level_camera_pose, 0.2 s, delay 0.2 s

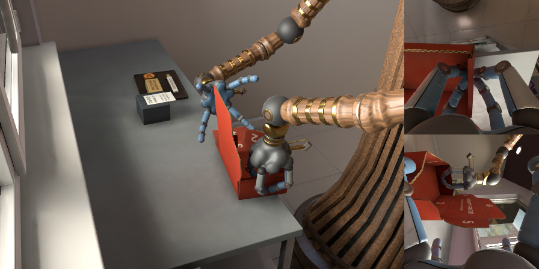R 93 725 1224, 29 -11 -95, -70 -70 -14, 195, tips 0 -136 159, 138 0 162, 0 138 162, -139 0 162. L 197 849 976, -2 100 6, 85 4 -53, 11, tips 0 17 171, 15 -1 171, 3 -14 170, -15 2 171. Base. Camera 1675, 0 56 83, 100 0 0
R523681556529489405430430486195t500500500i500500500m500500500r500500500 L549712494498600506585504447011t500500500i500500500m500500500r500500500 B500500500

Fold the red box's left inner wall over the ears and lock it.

R522679563534504406434429474195t500499500i501500500r500499500 L549712494498600506585505447000t500495497i489509493m492509494r514489490
